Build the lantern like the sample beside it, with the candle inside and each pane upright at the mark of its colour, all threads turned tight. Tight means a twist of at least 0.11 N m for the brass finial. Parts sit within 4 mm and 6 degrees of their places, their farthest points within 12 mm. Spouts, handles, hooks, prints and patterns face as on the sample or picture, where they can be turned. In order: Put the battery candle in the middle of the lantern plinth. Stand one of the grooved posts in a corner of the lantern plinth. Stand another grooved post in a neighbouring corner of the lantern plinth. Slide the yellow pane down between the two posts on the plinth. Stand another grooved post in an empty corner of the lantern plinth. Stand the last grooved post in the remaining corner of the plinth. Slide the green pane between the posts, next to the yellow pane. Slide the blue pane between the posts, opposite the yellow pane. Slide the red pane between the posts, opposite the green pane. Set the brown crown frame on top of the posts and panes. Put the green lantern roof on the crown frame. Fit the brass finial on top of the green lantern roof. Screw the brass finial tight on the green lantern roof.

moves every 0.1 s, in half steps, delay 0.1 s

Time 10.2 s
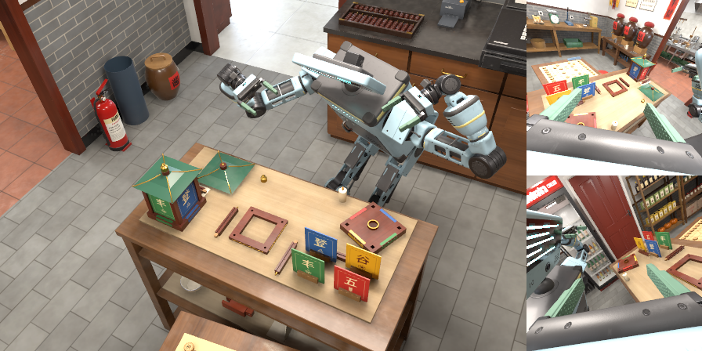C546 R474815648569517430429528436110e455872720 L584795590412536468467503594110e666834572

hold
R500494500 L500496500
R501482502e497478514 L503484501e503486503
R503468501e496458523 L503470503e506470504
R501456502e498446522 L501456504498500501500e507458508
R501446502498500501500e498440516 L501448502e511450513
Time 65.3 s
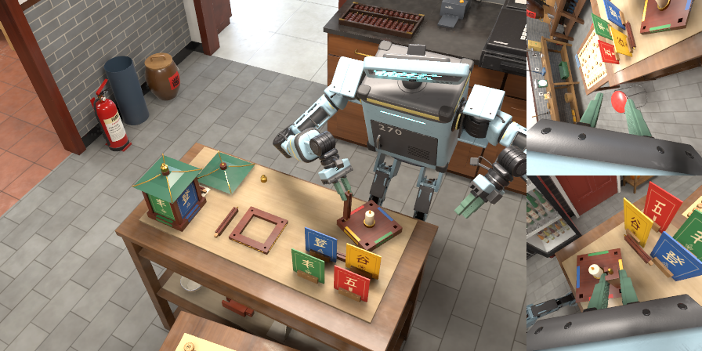C546 R544856556538576447419499441020e492860639 L623816500436571471564571529040e721815541

hold
hold
R492510512499504498500
R484520524499508496500
R485526523499508496500
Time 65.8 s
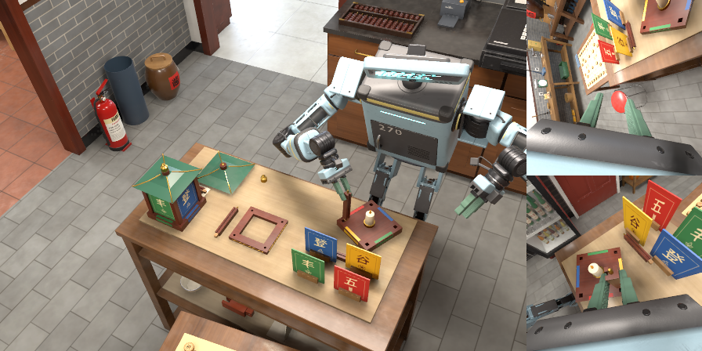C546 R543857558537576446418500443020e492860640 L623816500436571471564571529040e721815541

R492524512
R497516503
hold
hold
hold
R500508500500502500500
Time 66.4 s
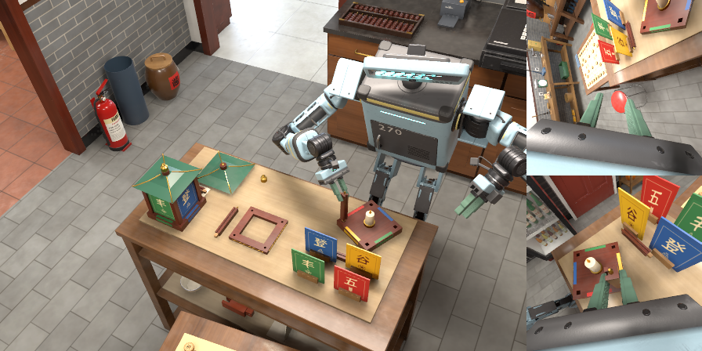C546 R541861560537575445417500445020e491863647 L623816500436571470564571529040e721815541

R500516500
R500518500
R500524500
R499528498
R501530497
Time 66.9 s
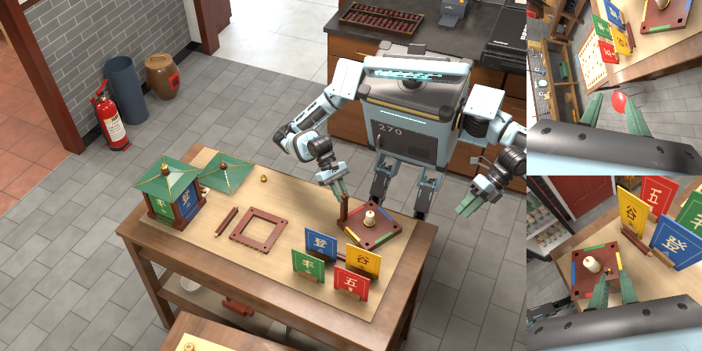C546 R541864560536574444416500446020e492864649 L623816501436571470564571529040e721815541

R501526497
R502516499
R500508500
R500498500
R500496500
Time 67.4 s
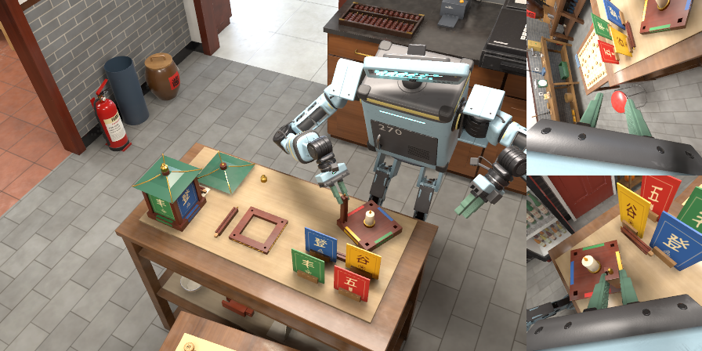C546 R541865560536574444416500446020e492865650 L623816500436571471564571529040e721815541

hold
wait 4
R500500500
hold
hold
hold
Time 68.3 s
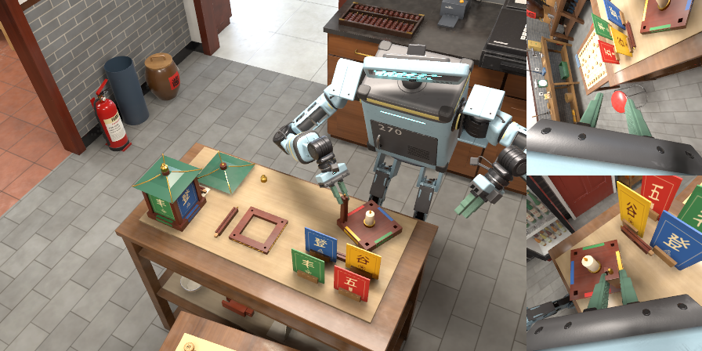C546 R541865560536575445416500446020e492864649 L623816500436571470564571529040e721815541

R500500500500500500521
hold
hold
hold
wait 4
R491482514
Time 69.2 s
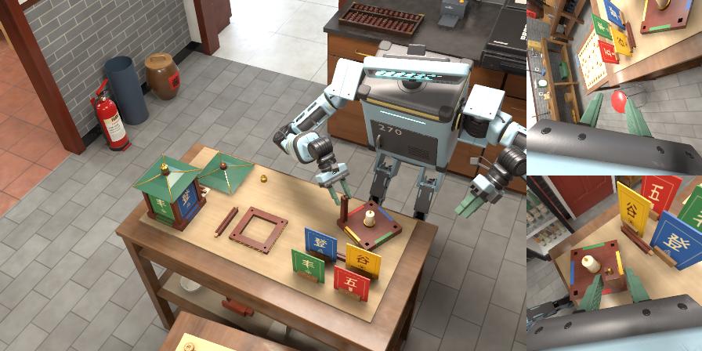C546 R541865560536575445416500446041e492864649 L623816500436571471564571529040e721815541

R481460527
R465442535500496504500
R451436534499492509500
R438444518500486517500
R428460498500480526500
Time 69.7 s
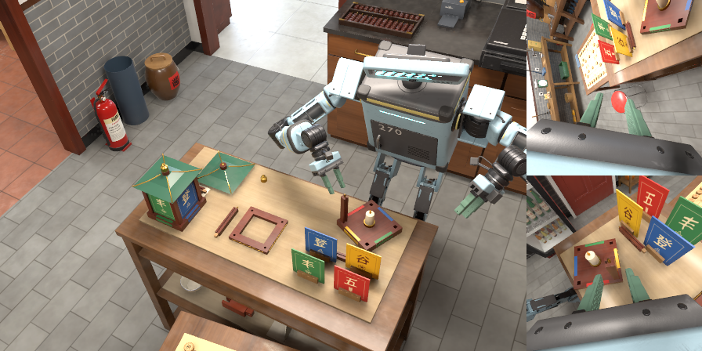C546 R534854567535576445418497443041e486857652 L623816500436571470564571529040e721815541

R427472490499476530500
R429478489499474530500
R434482490499474530500
R434486492499476530500
R435488493499476530500
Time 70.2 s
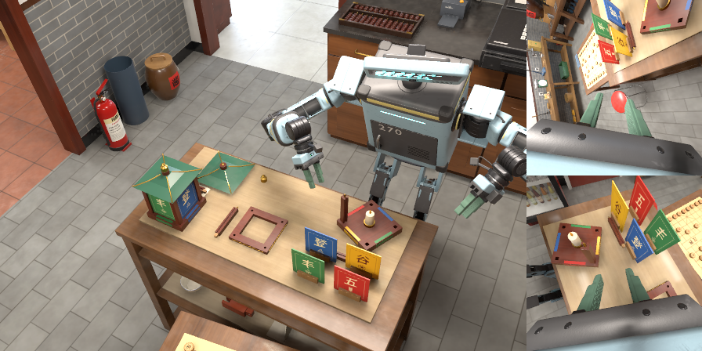C546 R516846565526584451435477427041e481846650 L623816500436571470564571529040e721815541

R433490494499476530500
R432490497499476530500
R430492497499476530500
R429494500499476530500
R430498502499476530500
